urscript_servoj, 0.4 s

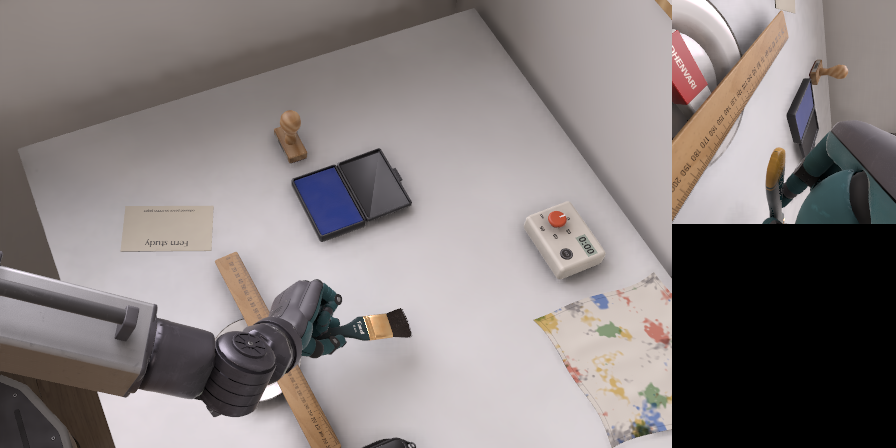R joints 28 67 134 60 -53 -154, 699 -193 64, 68 -20 -71, 21 97 -6, 0, tips 15 36 122, 16 62 122, 7 33 70, -8 29 65, -17 31 57. Torso joints 701. Camera 461 -632 1103, 25 48 -84, 91 -41 4
servoj([0.4848, 1.1730, 0.134, 1.0439, -0.9316, -2.6957])
rq_move(255)
set_thumb([0.015, 0.036, 0.122])
set_index([0.016, 0.062, 0.122])
set_middle([0.007, 0.033, 0.070])
set_ring([-0.008, 0.029, 0.065])
set_little([-0.017, 0.031, 0.057])
set_torso([0.701])

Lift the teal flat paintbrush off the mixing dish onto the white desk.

servoj([0.4876, 1.1725, 0.136, 1.0506, -0.9420, -2.7034])
set_thumb([0.016, 0.042, 0.120])
set_index([0.017, 0.058, 0.121])
set_middle([0.007, 0.033, 0.072])
set_ring([-0.009, 0.030, 0.064])
set_little([-0.017, 0.031, 0.058])
